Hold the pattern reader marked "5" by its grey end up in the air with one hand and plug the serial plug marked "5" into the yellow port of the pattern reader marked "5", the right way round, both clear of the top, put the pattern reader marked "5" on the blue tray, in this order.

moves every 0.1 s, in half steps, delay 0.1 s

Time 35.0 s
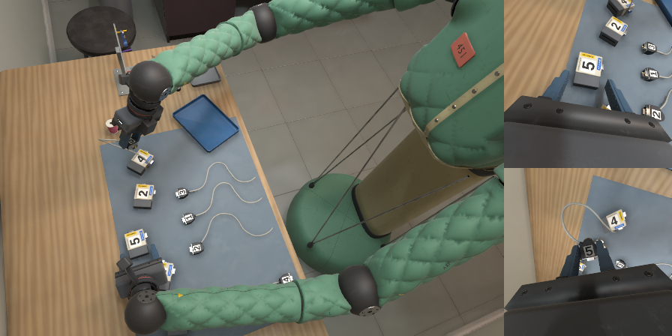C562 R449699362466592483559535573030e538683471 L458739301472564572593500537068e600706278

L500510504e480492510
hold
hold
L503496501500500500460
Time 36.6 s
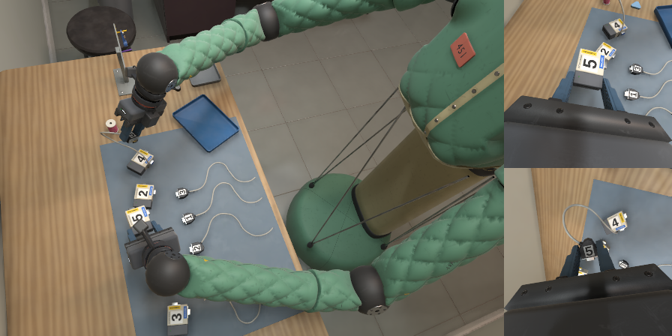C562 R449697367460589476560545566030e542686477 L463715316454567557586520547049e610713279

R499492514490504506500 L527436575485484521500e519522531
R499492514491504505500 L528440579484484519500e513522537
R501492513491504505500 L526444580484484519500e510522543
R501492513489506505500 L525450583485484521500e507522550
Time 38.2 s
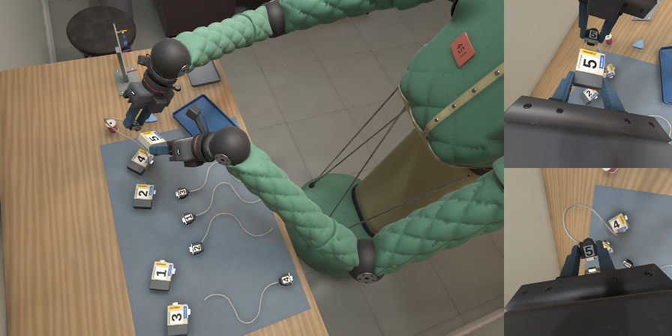C562 R450694373453582468561556556030e548690486 L470693357423559525561556556049e613722298

hold
hold
R502496496 L502498496
hold
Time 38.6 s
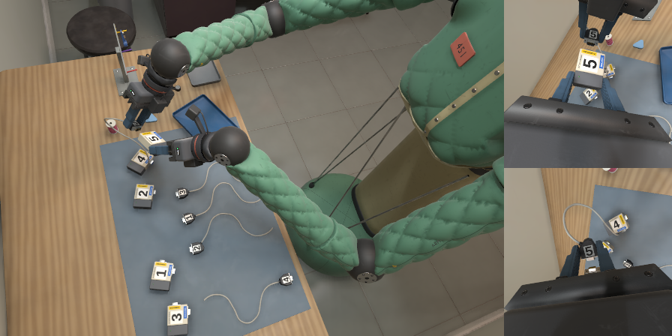C562 R450695373453583468561556556030e548690485 L470693356423559525561556556049e613722298

hold
R503496498 L503496498
hold
R505496497
R513496490
R519494481499502498500
R517494482
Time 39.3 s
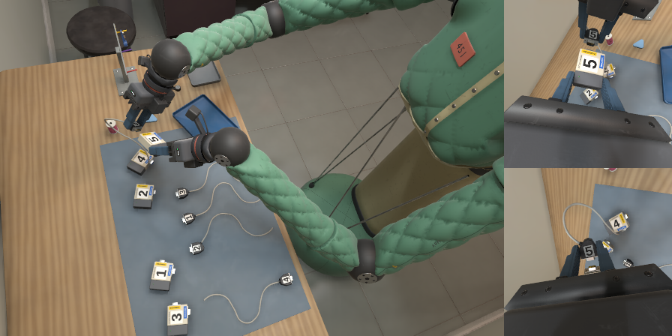C562 R452694372453583468561556556030e548691484 L470693356423559525561556556049e613722297

R512496488
R509496492
R509496492
R514496489
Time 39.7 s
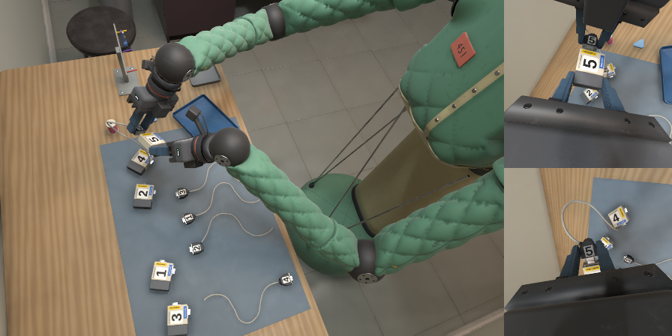C562 R453694369453583469562556556030e548691483 L470693356423559525561556556049e613722297

R520494483
R524494478
R524494478
R524496478
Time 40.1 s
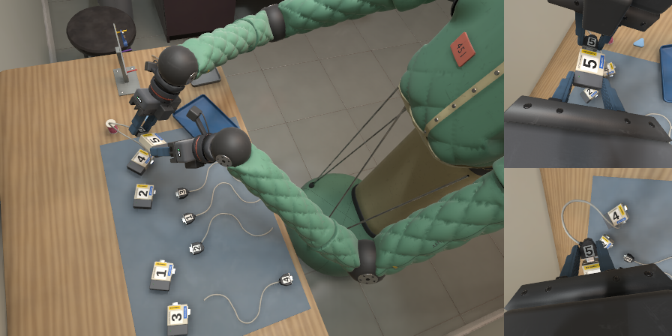C562 R455694368452583470562556555030e548692482 L471693355423559524561556556049e614722297

R521496480
R519496481
R517496485
R509496492
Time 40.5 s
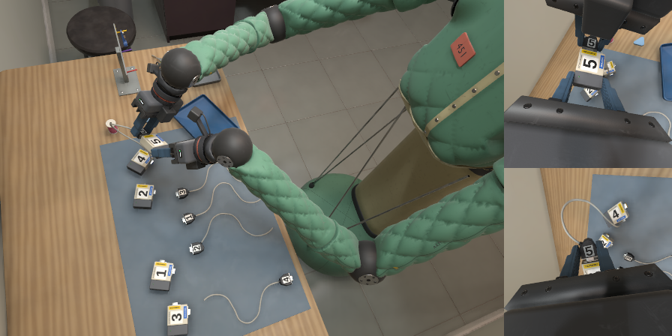C562 R456694367452582470562556555030e548692482 L471693355423560524561556556049e614722297

R501498502
R496498505
R495498508
R498496504
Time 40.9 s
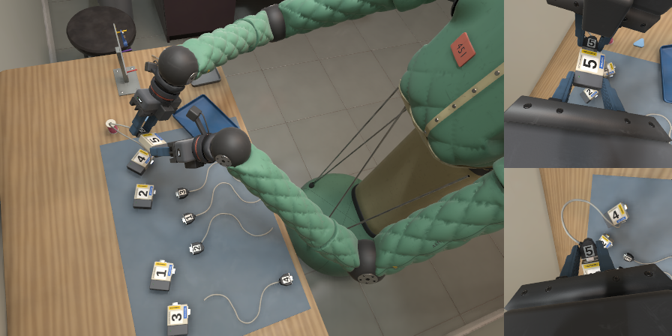C562 R455694368453583469562556556030e549691483 L470693356423559525561556556049e613722297

R499496503
hold
hold
R500496500501500502524
hold
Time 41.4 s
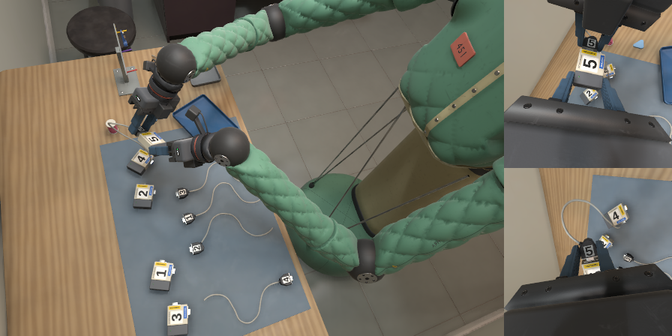C562 R454694369454583468561556556038e548691483 L470693356423559525561556556049e613722297

R502498499
R504498500500500500500
R508488505
R515468512
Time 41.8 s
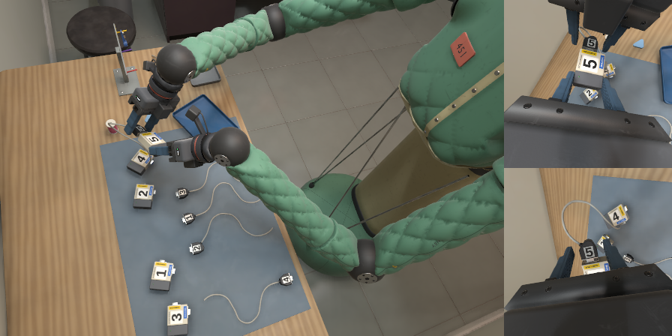C562 R454694369454583468561556556054e549691484 L470693356423559525561556556049e613722297

R520446528500502504500 L509502506502500499500
R519426547501506513500 L518512522507502496500
R512418561502510522500 L533524543511504491500
R498418574503512528500 L549532564515504486500
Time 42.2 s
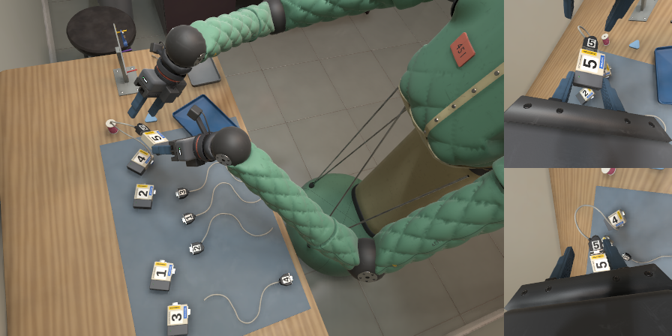C562 R457680379445578471558561554054e550688492 L473697361426560528564551557049e615723300

R488424580504514533500 L556536576517504485500e526520550
R482426581504514533500 L556536580518506484500e528520553
R483432576504512530500 L558534582520506483500e528520553
R487440562503510524500 L559534581520506483500e529518550
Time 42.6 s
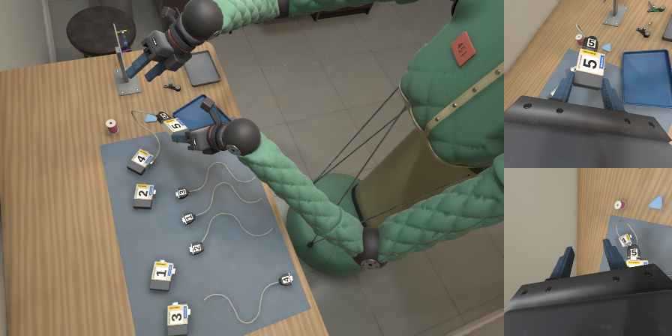C562 R454665396426564479548572550054e553683505 L484705378434564539571536561049e622728310

R495460538501508516500 L560534578520506483500e530518549
R499478514 L558536575518506484500e532516548
L555546574518506484500
R502496496501500502500 L552554569520506483500
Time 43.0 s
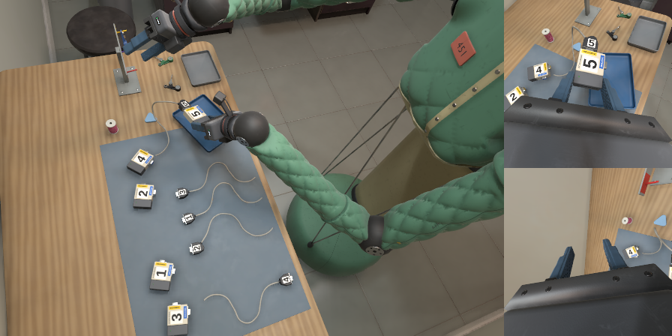C562 R452660401421559481545575549054e554682508 L496714395444566551577518562049e631732320

R503498498 L542558556518506484500
L532562541515504486500e528508527
L521556522511504491500e521506520
L512542512509502495500e511504510
